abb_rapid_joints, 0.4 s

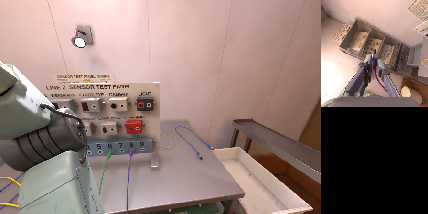R joints -17 123 -17 94 37 -115 98, 471 307 1513, 75 66 -3, 27 -35 -90, 13. Torso joints 582. Base. Head -22 19. Camera 242 -36 1354, 87 -36 -33, -38 -92 0
MoveAbsJ [-17.3,123.4,-17.5,93.9,37.5,-115.4,98.2], vmax, fine, tool0;
g_MoveTo 13.3;
Set_torso [582.0];
Set_base [0.0,0.0,0.0];
Set_head [-22.4,19.4];

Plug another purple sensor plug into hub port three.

MoveAbsJ [3.9,121.6,-22.3,98.1,58.3,-115.8,115.2], vmax, fine, tool0;
g_MoveTo 0.4;
